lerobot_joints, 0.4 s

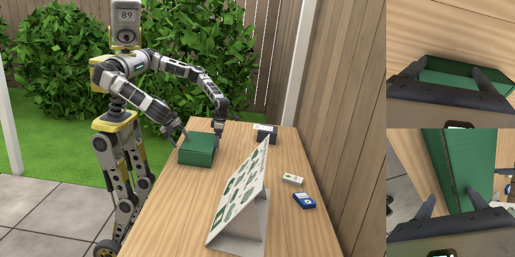R joints 69 15 -116 119 23 -88 24, 347 -11 69, 58 5 -82, 81 6 58, 76. L joints 76 12 -99 61 84 -73 55, 526 67 72, 0 0 -100, 8 -100 0, 110. Torso joints 464. Base. Camera 751 -1349 749, -23 89 -39, 96 27 5
{"right_j1.pos": 69.4, "right_j2.pos": 14.5, "right_j3.pos": -115.9, "right_j4.pos": 118.6, "right_j5.pos": 23.2, "right_j6.pos": -87.7, "right_j7.pos": 24.2, "right_grip.pos": 69, "left_j1.pos": 76.5, "left_j2.pos": 12.4, "left_j3.pos": -99.0, "left_j4.pos": 60.9, "left_j5.pos": 84.0, "left_j6.pos": -73.2, "left_j7.pos": 54.8, "left_grip.pos": 100, "t1.pos": 464.2, "forward.pos": 0.0, "left.pos": 0.0, "turn_left.pos": 0.0}

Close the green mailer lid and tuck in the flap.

{"right_j1.pos": 68.9, "right_j2.pos": 14.4, "right_j3.pos": -116.3, "right_j4.pos": 117.9, "right_j5.pos": 22.7, "right_j6.pos": -87.2, "right_j7.pos": 24.3, "right_grip.pos": 69, "left_j1.pos": 76.5, "left_j2.pos": 12.4, "left_j3.pos": -99.0, "left_j4.pos": 60.9, "left_j5.pos": 84.0, "left_j6.pos": -73.2, "left_j7.pos": 54.8, "left_grip.pos": 100, "t1.pos": 464.2, "forward.pos": 0.1, "left.pos": 0.0, "turn_left.pos": 0.0}
